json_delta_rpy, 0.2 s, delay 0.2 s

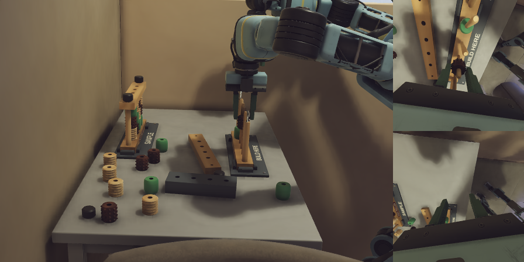R 606 -20 221, 0 1 -100, -65 -76 -1, 50. L 480 298 130, -1 0 -100, -86 -52 0, 35. Base. Camera -85 1475 504, 50 -81 -31, -85 -53 3

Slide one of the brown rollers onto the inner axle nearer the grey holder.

{"left": {"position": {"x": -0.1, "y": 0.1, "z": -14.7}, "grip": 0.20}}
